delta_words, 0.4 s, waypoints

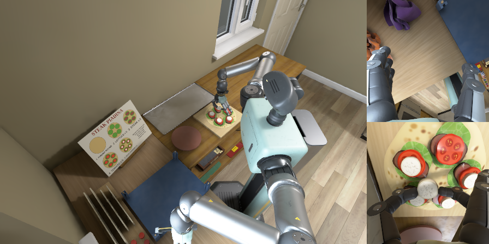R 289 1139 1091, 6 100 -4, 79 -7 -62, 33, tips 0 -26 129, 23 94 137, 0 25 130, -23 95 135. L 2 921 175, 0 100 0, -3 0 100, 126, tips 0 76 145, 23 -74 147, 0 -74 147, -23 -74 147. Base. Camera 1216, 1 77 64, 100 -1 0

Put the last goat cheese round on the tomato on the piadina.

R right 71 down 20 away 10 cw 9 tipright 1 close 2t500500499i500504496m500499499r500500499 L right 0 tipaway 0 B500500500
